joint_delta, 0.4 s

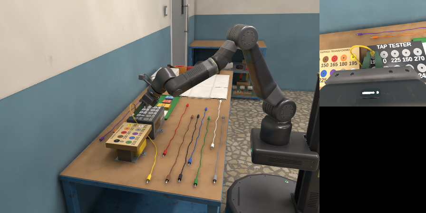R joints -31 41 73 -33 34 55, 716 255 131, 65 4 -76, 0 -100 -4, 11. Torso joints 252. Base. Camera 288 1344 628, 26 -89 -38, -96 -27 -3

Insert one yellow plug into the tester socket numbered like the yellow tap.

R501503505493493508489 B500500500
